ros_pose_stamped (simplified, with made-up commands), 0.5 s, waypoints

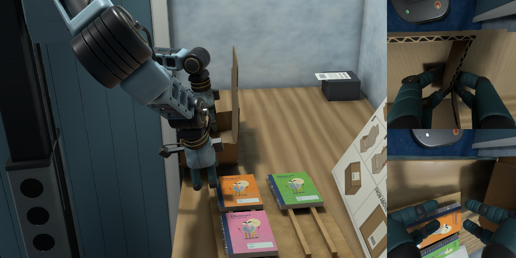R 327 -207 51, 23 34 -91, 14 92 38, 37, tips 19 -26 111, 19 27 111, -19 26 110, -19 -26 111. L 383 148 21, 13 4 -99, 19 98 6, 0, tips 18 -3 123, 19 -17 130, -19 -5 131, -19 9 132. Base. Camera 189 -1175 610, 10 91 -40, 99 -13 -5
right_pose: {position: {x: 0.3268, y: -0.2074, z: 0.0506}, orientation: {x: 0.090, y: 0.973, z: 0.184, w: 0.102}}
right_gripper: {position: 0.0368}
right_thumb: {thumb_x: 0.0186, thumb_y: -0.0262, thumb_z: 0.1105}
right_index: {index_x: 0.0186, index_y: 0.0268, index_z: 0.1111}
right_middle: {middle_x: -0.0186, middle_y: 0.0261, middle_z: 0.1105}
right_ring: {ring_x: -0.0186, ring_y: -0.0262, ring_z: 0.1107}
left_pose: {position: {x: 0.3829, y: 0.1479, z: 0.0209}, orientation: {x: 0.097, y: 0.993, z: 0.024, w: 0.064}}
left_gripper: {position: 0.0000}
left_thumb: {thumb_x: 0.0183, thumb_y: -0.0025, thumb_z: 0.1232}
left_index: {index_x: 0.0186, index_y: -0.0169, index_z: 0.1305}
left_middle: {middle_x: -0.0186, middle_y: -0.0050, middle_z: 0.1306}
left_ring: {ring_x: -0.0186, ring_y: 0.0092, ring_z: 0.1318}
base: {forward: 0.0000, left: 0.0000, turn_left: 0.000}

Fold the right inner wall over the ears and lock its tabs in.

right_pose: {position: {x: 0.3336, y: -0.1652, z: 0.0530}, orientation: {x: 0.085, y: 0.957, z: 0.265, w: 0.075}}
right_gripper: {position: 0.0366}
right_thumb: {thumb_x: 0.0186, thumb_y: -0.0260, thumb_z: 0.1112}
right_index: {index_x: 0.0186, index_y: 0.0269, index_z: 0.1112}
right_middle: {middle_x: -0.0186, middle_y: 0.0263, middle_z: 0.1106}
right_ring: {ring_x: -0.0186, ring_y: -0.0263, ring_z: 0.1116}
left_pose: {position: {x: 0.3835, y: 0.1474, z: 0.0125}, orientation: {x: 0.094, y: 0.993, z: 0.030, w: 0.072}}
left_thumb: {thumb_x: 0.0186, thumb_y: -0.0159, thumb_z: 0.1131}
left_index: {index_x: 0.0186, index_y: -0.0117, index_z: 0.1313}
left_middle: {middle_x: -0.0186, middle_y: 0.0084, middle_z: 0.1238}
left_ring: {ring_x: -0.0186, ring_y: -0.0086, ring_z: 0.1235}
base: {forward: 0.0000, left: -0.0001, turn_left: -0.001}
